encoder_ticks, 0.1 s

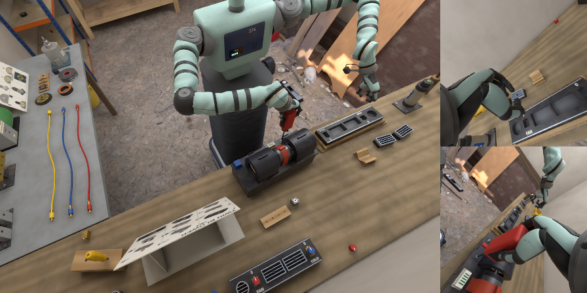R joints 81 42 -70 101 115 -63 -4, 425 24 276, 2 1 -100, -1 100 1, 36, tips 15 13 104, 16 61 105, 2 62 105. L joints 68 93 -79 117 72 -58 82, 469 382 239, -1 0 -100, -99 -17 1, 9, tips 14 -24 91, 15 -55 91, 5 -37 62. Torso joints 336. Base. Camera 876 -418 992, -52 16 -84, 41 91 -8
2971,2527,1249,3192,3362,1334,2005,36,15,13,104,16,61,105,2,62,105,2818,3111,1150,3374,2868,1394,2981,9,14,-24,91,15,-55,91,5,-37,62,336,0,0,2048

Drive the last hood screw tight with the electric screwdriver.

2963,2507,1271,3149,3447,1273,1892,21,26,44,94,17,46,100,3,52,102,2817,3112,1150,3376,2866,1395,2983,9,14,-24,91,14,-54,91,5,-37,62,336,0,0,2048
